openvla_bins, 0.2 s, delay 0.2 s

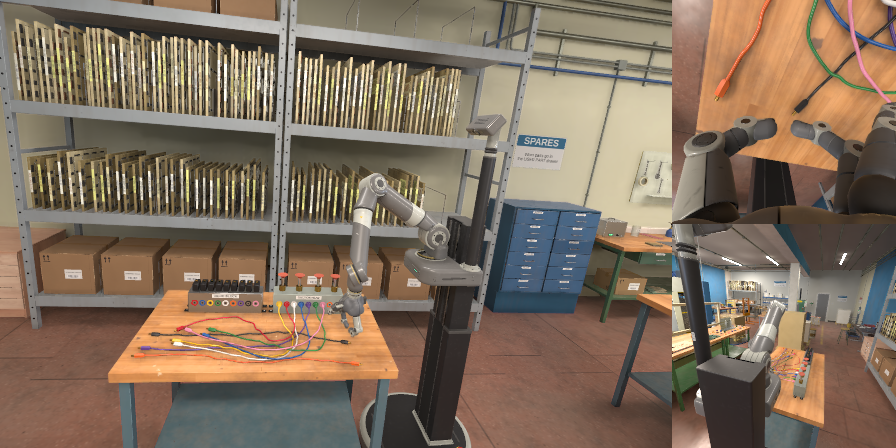R 54 451 1590, -11 92 39, -47 -39 79, 16, tips 0 -21 157, 30 123 159, 0 19 160, -30 124 157. Base. Camera 925, 8 -97 -24

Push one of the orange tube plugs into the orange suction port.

136 133 107 120 156 134 27 128 128 128 128 128 128 128 128 128 128 128 128 128 128 128
